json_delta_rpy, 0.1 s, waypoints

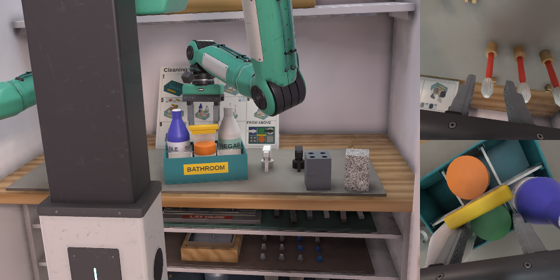R 479 -72 938, -13 2 -99, 13 99 0, 61. L 504 232 944, 43 -3 -90, 6 100 -1, 40. Base. Camera -858 -316 1287, 95 16 -28, 15 -99 -5

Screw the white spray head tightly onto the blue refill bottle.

{"right": {"position": {"x": -9.0, "y": -1.2, "z": 0.0}, "rotation": {"roll": 0.6, "pitch": 4.2, "yaw": 15.9}}, "left": {"position": {"x": -0.3, "y": -0.2, "z": 0.5}}, "base": {"forward": -0.4, "left": -0.1, "turn_left": 0.0}}
